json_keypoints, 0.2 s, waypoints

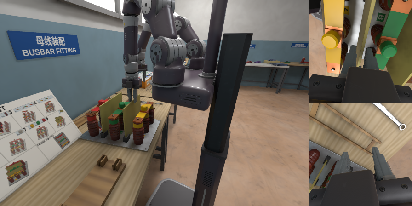R 466 -212 1081, 1 0 -100, -51 -86 -1, 47. L 308 91 1055, 0 0 -100, 96 26 0, 19. Base. Camera -165 682 1351, 45 -80 -39, -87 -50 1
{"right": {"points": [464.9, -212.4, 1200.6, 483.4, -183.2, 1080.8, 448.7, -241.1, 1080.3]}, "left": {"points": [308.5, 90.8, 1174.8, 327.1, 96.4, 1054.7, 289.1, 86.0, 1054.8]}, "base": [0.0, 0.0, 0.000]}

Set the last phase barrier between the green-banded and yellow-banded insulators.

{"right": {"points": [464.5, -212.0, 1200.9, 483.0, -182.9, 1081.1, 448.4, -240.8, 1080.7]}, "left": {"points": [307.9, 91.1, 1214.1, 339.5, 100.3, 1094.0, 275.4, 82.8, 1094.2]}}
